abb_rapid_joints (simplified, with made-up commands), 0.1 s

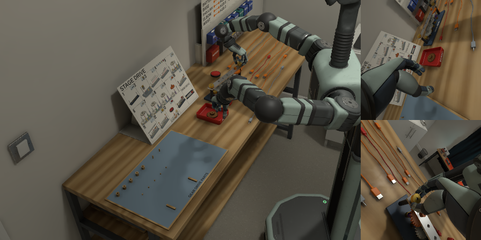R joints 113 40 -18 45 -66 -104 -136, 404 -510 101, 0 0 -100, -95 32 0, 22, tips 13 22 104, 20 56 105, 5 57 105, -9 34 55. L joints 110 24 73 100 42 -6 -71, 497 -24 139, 0 0 -100, -45 89 0, 40, tips 13 -13 105, 20 -65 105, 6 -66 106, -9 -34 55. Torso joints 743. Base. Camera 479 1378 1203, 11 -78 -62, -99 -9 -7
T_ROB_R: MoveAbsJ [112.9,40.3,-17.8,45.3,-66.2,-103.9,-136.2], v10, fine, tool0;
T_ROB_R: g_MoveTo 21.7;
T_ROB_R: Set_thumb [12.5,22.2,104.4];
T_ROB_R: Set_index [20.1,56.4,105.3];
T_ROB_R: Set_middle [5.5,56.6,104.8];
T_ROB_R: Set_ring [-8.8,34.1,55.5];
T_ROB_L: MoveAbsJ [110.3,23.8,73.4,99.7,42.2,-6.3,-70.7], v10, fine, tool0;
T_ROB_L: g_MoveTo 40.3;
T_ROB_L: Set_thumb [12.8,-12.6,104.8];
T_ROB_L: Set_index [20.0,-65.5,105.3];
T_ROB_L: Set_middle [5.7,-65.5,105.6];
T_ROB_L: Set_ring [-8.5,-33.7,55.3];
Set_torso [742.8];
Set_base [0.0,0.0,0.0];

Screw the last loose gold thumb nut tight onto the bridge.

T_ROB_R: MoveAbsJ [112.9,40.5,-17.6,45.4,-65.6,-104.0,-136.3], v10, fine, tool0;
T_ROB_R: g_MoveTo 20.0;
T_ROB_R: Set_thumb [12.6,20.2,104.2];
T_ROB_R: Set_index [20.1,54.4,105.3];
T_ROB_R: Set_middle [5.5,52.6,104.8];
T_ROB_R: Set_ring [-8.4,34.1,54.8];
T_ROB_L: g_MoveTo 40.6;
T_ROB_L: Set_thumb [13.0,-11.8,104.8];
T_ROB_L: Set_index [20.0,-65.7,105.2];
T_ROB_L: Set_middle [5.7,-65.6,105.6];
T_ROB_L: Set_ring [-8.5,-33.7,55.4];
Set_base [0.1,-0.1,0.0];
